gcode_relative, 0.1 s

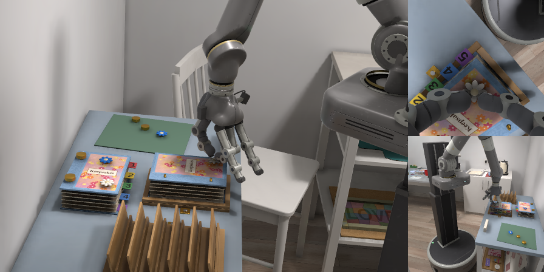R 377 243 87, -1 0 -100, -98 19 1, 7, tips 0 -18 158, 30 120 161, 0 12 159, -30 119 162. Base. Camera -428 1441 866, 51 -73 -45, -79 -60 7

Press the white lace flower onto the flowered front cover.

G91 G1 X0.1 Y-0.6 Z-2.6 A0.0 B0.0 C0.0 S4.1
M100 (ring) 0.0 0.7 -0.9
